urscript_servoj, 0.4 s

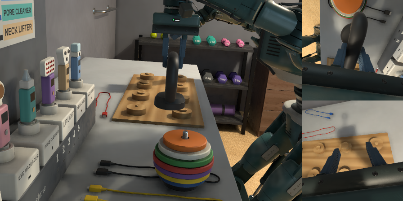R joints 95 94 -81 132 -113 58 42, 455 -353 246, 79 6 -61, 8 -100 0, 60. L joints 107 57 -86 76 -86 110 107, 499 403 269, 0 1 -100, 100 -6 0, 27. Torso joints 360. Base. Camera 554 1247 434, -1 -95 -30, -100 -1 6
servoj([1.6509, 1.6341, -1.4172, 2.3100, -1.9795, 1.0072, 0.7271]) # right
rq_move(116) # right
servoj([1.8759, 0.9923, -1.5038, 1.3215, -1.4946, 1.9263, 1.8617]) # left
rq_move(191) # left
set_torso([0.360])
set_base([0.000, 0.000, 0.0000])

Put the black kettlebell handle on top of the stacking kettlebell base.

servoj([1.6503, 1.6374, -1.4181, 2.3107, -1.9794, 1.0045, 0.7258]) # right
servoj([1.8917, 1.1305, -1.4986, 1.2425, -1.5702, 1.9573, 1.6313]) # left
rq_move(220) # left
set_base([0.000, 0.000, 0.0003])
